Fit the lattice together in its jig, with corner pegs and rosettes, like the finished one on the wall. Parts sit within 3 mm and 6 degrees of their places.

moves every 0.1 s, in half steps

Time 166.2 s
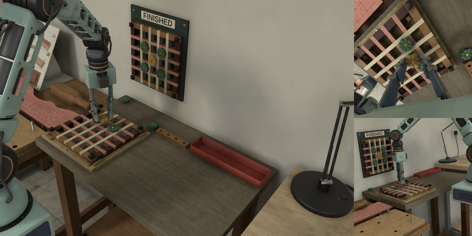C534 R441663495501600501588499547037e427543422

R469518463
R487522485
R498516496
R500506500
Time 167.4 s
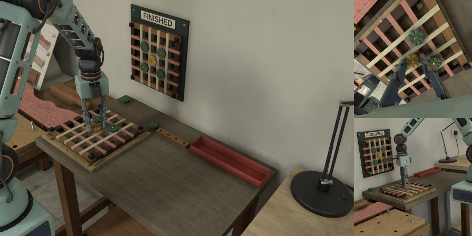C534 R437669490500600500588500547037e426543422

R500508500
R500508500
R500506500
hold
hold
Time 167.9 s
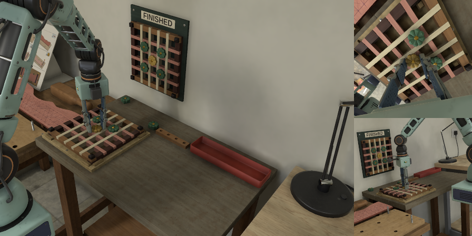C534 R437670490500600500588500547037e427543423

R500504500500500500510
R500504500500500500507
hold
hold
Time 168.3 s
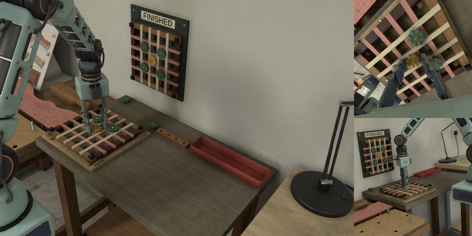C534 R437670490500600500588500547044e427543423

R500502500
R500490500
R504474502500500500504
R519458506
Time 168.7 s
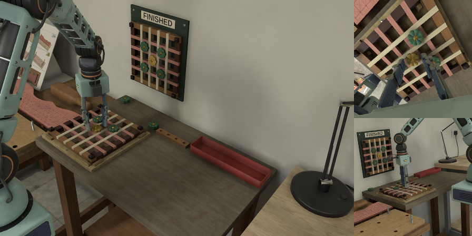C534 R437667490500600500588500547047e426543421

R539454513
R564470523
R583488529
R593500530
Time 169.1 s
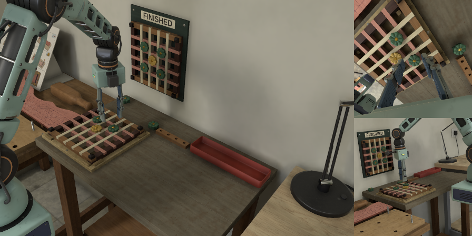C534 R450661495500600500588500547048e431544422

R593502532
R593500532
R591500532
R591500532
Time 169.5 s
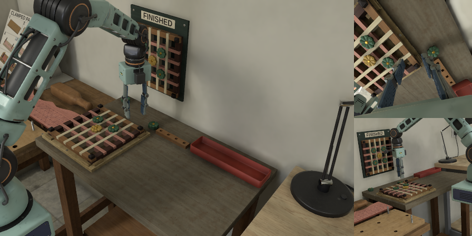C534 R473661503500600499588501547048e441553428

R587506531
R568524524
R550540516
R523540508
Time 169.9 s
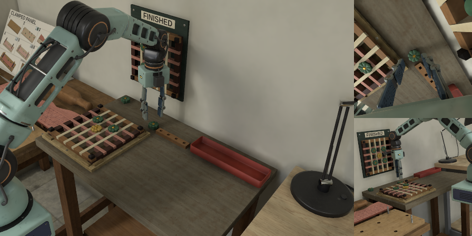C534 R487667507499600499588501547048e449563434

R506530503
R498516500
R498506500
hold
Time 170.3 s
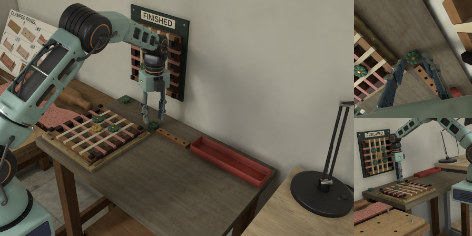C534 R487670507500600500588500547048e450565435

hold
R500512500
R500522500
R500528500
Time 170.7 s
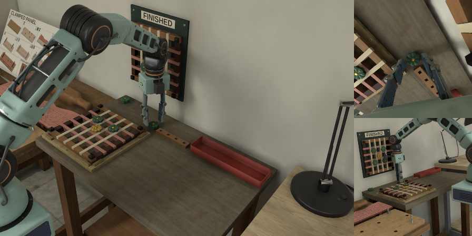C534 R487673507500600500588500547048e451566436

R500522500
R500512500
R500504500
hold
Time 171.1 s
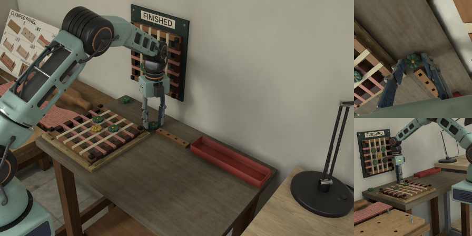C534 R487675507500600500588500547048e451567436

R500500500500500498481
hold
hold
hold
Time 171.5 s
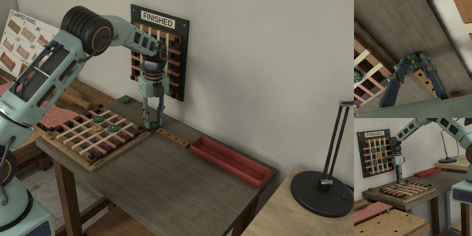C534 R487675507501600500588499547038e451566437

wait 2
R500498500
R500486500
R498468500
R490448497
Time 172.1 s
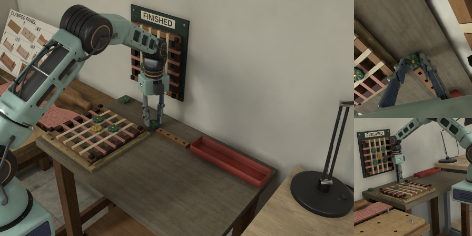C534 R487672507501600500588499547037e450565436

R475438492
R444454483500500502500
R418478477
R407494474
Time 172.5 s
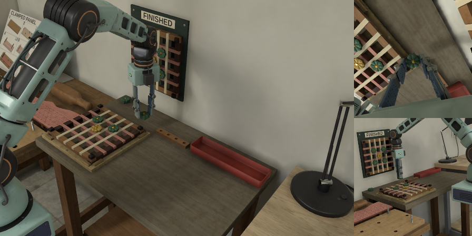C534 R476663504501600501588499547037e443555430

R403500472
R403500472
R403500472
R405500472
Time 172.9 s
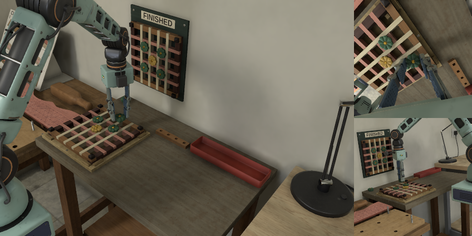C534 R454662498501600501588499547037e433547425

R405500472
R403500472
R405500472
R415504473
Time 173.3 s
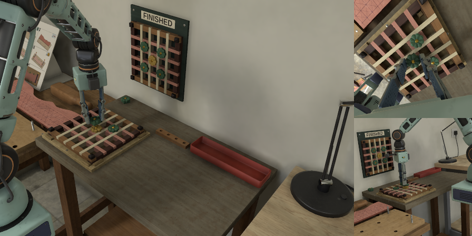C534 R433662491501600500588499547037e423541420

R428510478
R455518488
R482522496
R496516498
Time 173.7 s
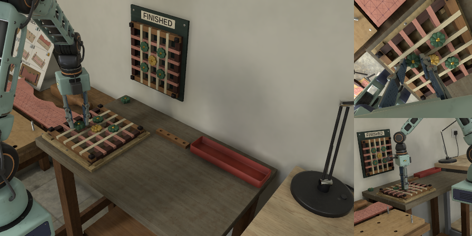C534 R422666488500600500588500547037e420540420

hold
hold
hold
R500504502
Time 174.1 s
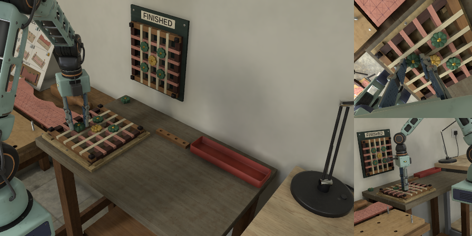C534 R422666488500600500588500547037e420540420

R498506502
R498508502
R500508500
R500510500
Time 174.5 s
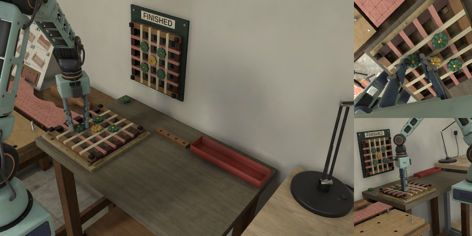C534 R422668488500600500588500547037e420541421

R500510500
R500508500
R500508500
hold
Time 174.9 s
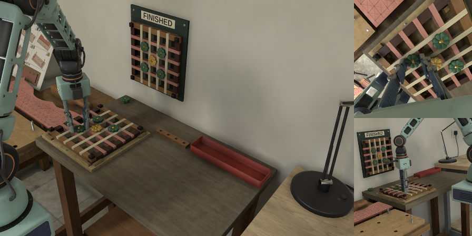C534 R422670489500600500588500547037e421541422

hold
hold
hold
hold
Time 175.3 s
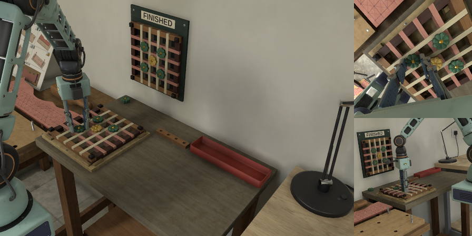C534 R422670489500600500588500547037e421541422

hold
hold
R500500500
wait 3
R500500500500500500510
